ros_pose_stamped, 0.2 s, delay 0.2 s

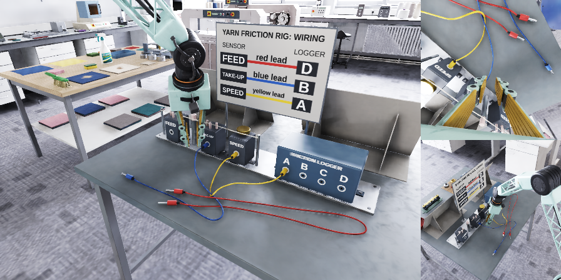R 792 -157 127, 24 19 -95, -63 77 -1, 28. Camera 149 -687 582, 71 51 -48, 57 -82 -2
pose: {position: {x: 0.7917, y: -0.1566, z: 0.1273}, orientation: {x: -0.332, y: 0.930, z: 0.049, w: 0.147}}
gripper: {position: 0.0277}

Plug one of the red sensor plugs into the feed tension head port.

pose: {position: {x: 0.7593, y: -0.1690, z: 0.1247}, orientation: {x: -0.463, y: 0.873, z: 0.073, w: 0.135}}
